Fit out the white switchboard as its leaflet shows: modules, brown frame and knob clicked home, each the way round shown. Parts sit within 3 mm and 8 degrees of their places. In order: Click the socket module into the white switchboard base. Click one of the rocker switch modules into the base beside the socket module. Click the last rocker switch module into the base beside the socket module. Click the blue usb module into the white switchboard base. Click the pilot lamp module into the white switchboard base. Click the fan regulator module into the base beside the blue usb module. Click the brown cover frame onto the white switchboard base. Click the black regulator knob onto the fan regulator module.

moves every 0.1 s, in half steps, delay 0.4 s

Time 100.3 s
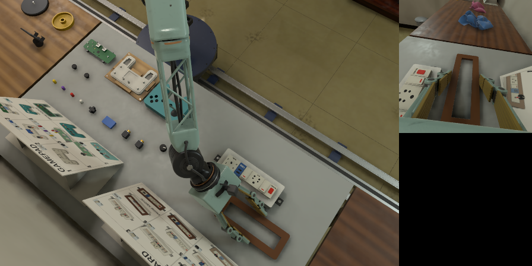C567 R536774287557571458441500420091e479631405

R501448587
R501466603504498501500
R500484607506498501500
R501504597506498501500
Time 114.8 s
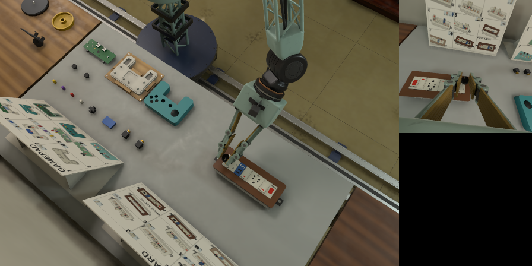C567 R519755337453574451427498568024e529591434

hold
R500500500
hold
hold
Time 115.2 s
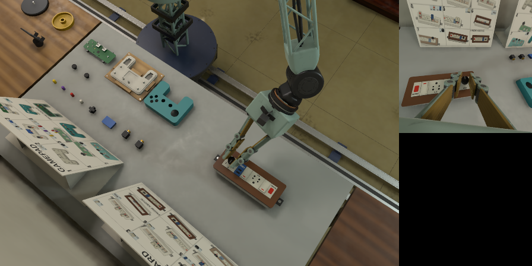C567 R523758336447575460440500580024e534600432

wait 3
R500502498
R500506498
R500508500
R500510500
R500512500
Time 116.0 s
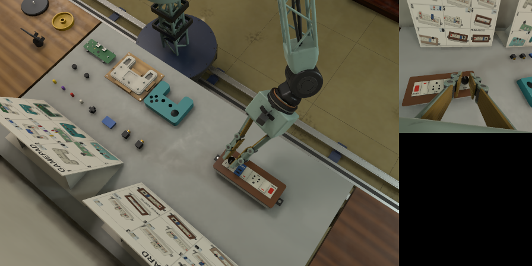C567 R523758336448575460439500579024e534600432

R500512500
R500508500
hold
hold
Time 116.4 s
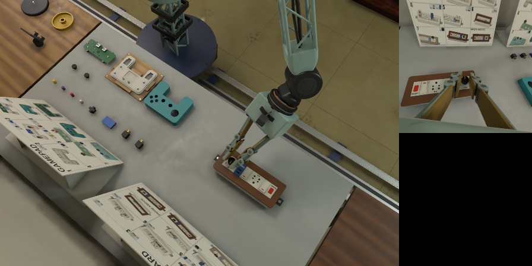C567 R523760336448575460439500579024e534601431

hold
hold
R500504500
R500506500
